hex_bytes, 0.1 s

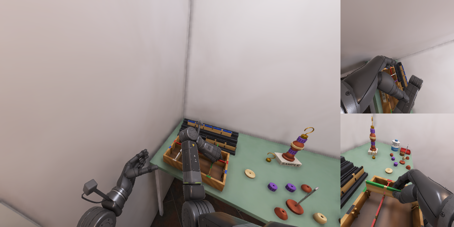R 250 526 431, 36 90 26, 80 -16 -57, 0, tips 14 38 124, 24 52 125, 6 52 125, -10 43 56, -21 38 54. L -84 390 303, 83 -13 54, 49 -27 -83, 96, tips 15 12 123, 21 -106 124, 4 -106 125, -13 -107 122, -28 -104 102. Base. Camera 1488, 0 50 86, 100 0 0

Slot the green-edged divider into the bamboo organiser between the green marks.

7E97FA82C800800800FFF800800800800800800800800800800800800800800800800800800800800800000800800800800800800800800800800800800800800800800800800
